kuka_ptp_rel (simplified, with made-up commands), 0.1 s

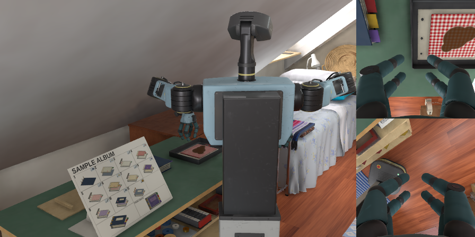R joints 94 47 -115 100 -92 67 -62, 468 -211 144, 0 0 -100, 42 -91 0, 20, tips 19 -18 131, 19 18 131, -19 18 131, -19 -18 131. L joints 89 32 -112 62 -80 70 -7, 582 249 143, 0 0 -100, 81 -59 0, 38, tips 19 27 131, 19 -27 131, -19 -26 131, -19 27 131. Torso joints 791. Base. Camera -1412 141 850, 95 8 -29, 7 -100 -3

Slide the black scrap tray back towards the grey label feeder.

R: PTP_REL {A1 0.11, A2 0.03, A3 -0.01, A4 0.33, A5 -0.12, A6 0.07, A7 0.31}
R: GRIP(20.2)
L: PTP_REL {A1 0.12, A2 0.37, A3 -0.03, A4 0.53, A5 -0.08, A6 -0.09, A7 0.14}
L: GRIP(37.9)
